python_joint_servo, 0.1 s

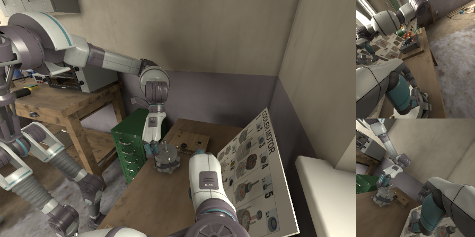R joints 76 30 -42 72 119 -80 -76, 771 -64 169, -9 56 -82, -14 81 57, 19, tips 24 31 133, 25 86 135, 8 54 93. L joints 76 53 -66 122 73 -60 -13, 557 86 81, 0 4 -100, -27 96 4, 0, tips 24 -44 134, 27 -69 135, 9 -56 79. Torso joints 458. Base. Camera 811 -359 535, -27 82 -51, 96 28 -4
right.servo_j([1.335, 0.522, -0.740, 1.249, 2.080, -1.396, -1.328])
right.gripper.move(0.019)
right.move_thumb(0.024, 0.031, 0.133)
right.move_index(0.025, 0.086, 0.135)
right.move_middle(0.008, 0.054, 0.093)
left.servo_j([1.325, 0.926, -1.161, 2.128, 1.269, -1.041, -0.225])
left.gripper.move(0.000)
left.move_thumb(0.024, -0.044, 0.134)
left.move_index(0.027, -0.069, 0.135)
left.move_middle(0.009, -0.056, 0.079)
torso.move(0.458)
base.move(0.000, 0.000, 0.000)

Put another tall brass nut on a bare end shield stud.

right.servo_j([1.336, 0.521, -0.739, 1.247, 2.081, -1.397, -1.328])
right.move_thumb(0.024, 0.030, 0.133)
right.move_middle(0.008, 0.055, 0.093)
left.servo_j([1.377, 0.874, -1.181, 2.017, 1.544, -1.141, -0.708])
left.move_thumb(0.025, -0.052, 0.130)
left.move_index(0.029, -0.061, 0.131)
left.move_middle(0.009, -0.056, 0.080)
base.move(0.000, 0.000, 0.001)
